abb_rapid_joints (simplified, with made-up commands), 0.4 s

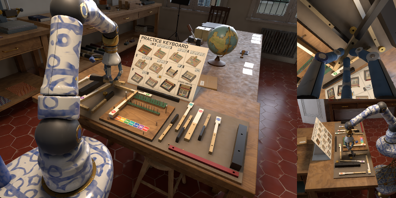R joints -30 32 -12 86 8 62 -2, 535 190 115, 0 1 -100, 95 32 1, 14, tips 0 -14 148, 13 8 146, -14 8 147. Torso joints 494. Base. Camera -172 -371 585, 75 37 -55, 47 -88 5
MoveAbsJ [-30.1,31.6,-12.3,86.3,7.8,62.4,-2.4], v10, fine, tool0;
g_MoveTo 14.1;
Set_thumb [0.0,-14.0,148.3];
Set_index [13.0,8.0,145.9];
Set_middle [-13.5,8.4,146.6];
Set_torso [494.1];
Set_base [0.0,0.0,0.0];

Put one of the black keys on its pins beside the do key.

MoveAbsJ [-16.9,27.0,-4.1,93.1,2.4,59.9,-48.8], v200, fine, tool0;
g_MoveTo 0.1;
Set_thumb [0.0,2.3,140.1];
Set_index [9.9,-3.0,142.1];
Set_middle [-11.2,-1.9,143.4];
Set_base [0.0,0.1,0.0];
